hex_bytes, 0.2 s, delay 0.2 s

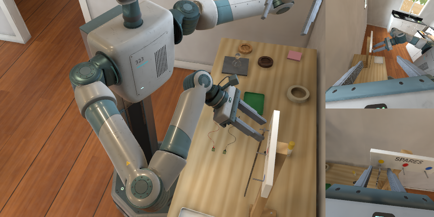R 250 817 588, 76 61 -24, -30 0 -95, 56. L 344 607 848, -41 57 -71, -91 -34 25, 128. Camera 2057, -6 76 65, 100 7 0

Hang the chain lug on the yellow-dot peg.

8E77FA66D800800800628800800800800800800000
